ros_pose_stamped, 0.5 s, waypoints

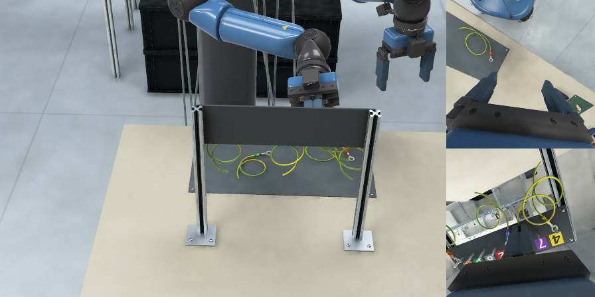R 602 -52 1051, 92 -35 -18, 38 90 20, 5. L 424 237 982, 7 1 -100, 0 100 1, 94. Camera 1591 -523 1935, -73 21 -65, 30 96 -2
right_pose: {position: {x: 0.6023, y: -0.0519, z: 1.0512}, orientation: {x: 0.217, y: 0.735, z: -0.050, w: 0.640}}
right_gripper: {position: 0.0046}
left_pose: {position: {x: 0.4242, y: 0.2366, z: 0.9817}, orientation: {x: 0.001, y: 0.999, z: 0.003, w: 0.035}}
left_gripper: {position: 0.0940}

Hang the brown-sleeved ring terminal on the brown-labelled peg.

right_pose: {position: {x: 0.6033, y: -0.0528, z: 1.0507}, orientation: {x: 0.217, y: 0.736, z: -0.050, w: 0.640}}
right_gripper: {position: 0.0196}
left_pose: {position: {x: 0.4240, y: 0.2365, z: 0.9817}, orientation: {x: 0.001, y: 0.999, z: 0.003, w: 0.035}}
